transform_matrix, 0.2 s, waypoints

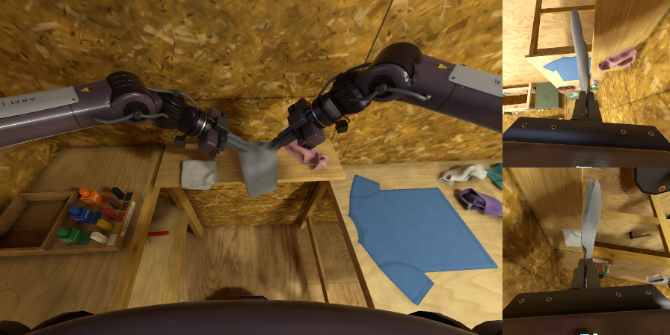R 511 -68 1257, 7 65 -76, -96 -16 -22, 3. L 510 20 1246, 10 -76 -65, 99 -1 17, 2. Base. Head 0 52. Camera 132 0 1635, 62 0 -79, 0 -100 0
right matrix: 0.259 -0.963 0.067 0.511 -0.746 -0.156 0.647 -0.068 -0.613 -0.218 -0.759 1.257; gripper: 0.003
left matrix: 0.137 0.986 0.099 0.510 0.654 -0.015 -0.757 0.020 -0.744 0.168 -0.646 1.246; gripper: 0.002
base: 0.000 0.000 0.000
head: 0.000 0.900

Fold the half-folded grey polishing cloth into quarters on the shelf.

right matrix: 0.247 -0.958 0.146 0.511 -0.729 -0.084 0.680 -0.069 -0.639 -0.274 -0.719 1.247; gripper: 0.006
left matrix: 0.158 0.969 0.189 0.509 0.693 0.027 -0.720 0.023 -0.703 0.244 -0.668 1.241; gripper: 0.000
base: 0.000 0.000 0.001
head: -0.001 0.900
